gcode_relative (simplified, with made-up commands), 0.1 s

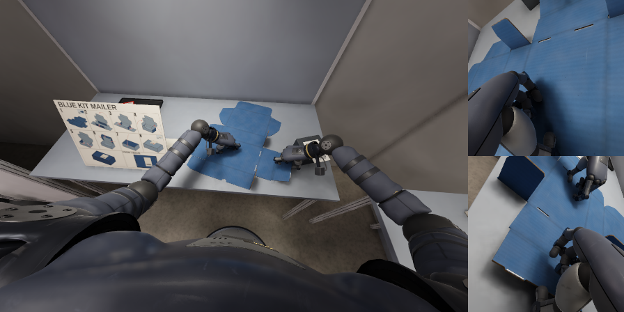R 481 -173 28, -1 -4 -100, 18 98 -4, 29, tips 16 18 106, 16 78 107, 6 44 74, -10 40 66, -22 39 60. L 535 109 -1, 1 1 -100, -42 91 0, 31, tips 14 -15 107, 16 -79 107, 6 -43 74, -10 -40 66, -21 -39 60. Base. Camera 116 10 670, 51 8 -86, 16 -99 0

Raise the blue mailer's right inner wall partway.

T1 G91 G1 X-0.5 Y-4.7 Z1.0 A2.7 B-0.5 C0.0 S27.6
T2 G91 G1 X0.0 Y0.0 Z0.0 A0.0 B0.0 C0.0 S31.3
